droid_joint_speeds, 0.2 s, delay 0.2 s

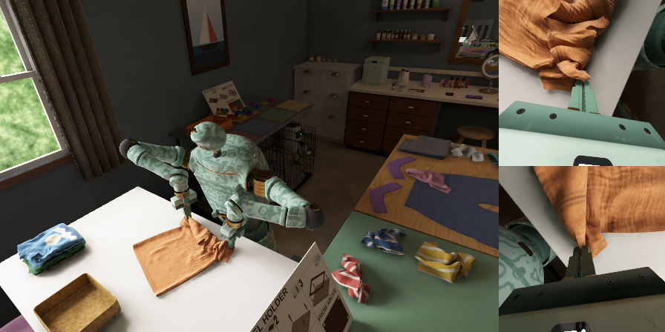R joints 142 22 -108 135 129 -75 53, 362 -55 34, 0 6 -100, 95 -31 -1, 4. L joints 112 73 -82 143 131 -102 12, 395 236 31, 6 -18 -98, -100 -1 -5, 2. Torso joints 136. Base. Camera 1071 877 920, -69 -53 -49, -58 81 -6

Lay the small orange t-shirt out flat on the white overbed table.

[-0.10, 0.58, -0.01, 0.12, 0.00, -0.19, -0.64, 0.99, 0.00, 0.00, 0.00, 0.00, 0.00, 0.00, 0.00, 1.00, 0.000, 0.000, 0.000, 0.00]
